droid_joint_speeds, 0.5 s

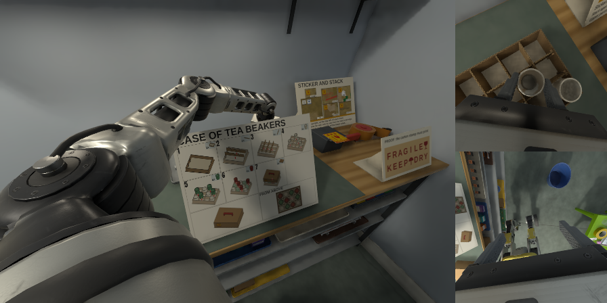R joints 139 45 -108 108 -53 98 -121, 358 -185 348, 0 0 -100, 0 -100 0, 110. L joints 93 46 -117 51 -91 46 38, 644 485 84, 46 23 -85, 45 -89 0, 51. Torso joints 388. Base. Head 52 36. Camera 94 69 474, 49 63 -59, 79 -61 0

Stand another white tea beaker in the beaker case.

[0.00, 0.00, 0.00, 0.00, 0.00, 0.00, 0.00, 0.00, -0.04, -0.01, 0.00, -0.03, 0.00, -0.04, 0.00, 0.58, 0.000, 0.000, 0.000, 0.000, 0.00, 0.00]
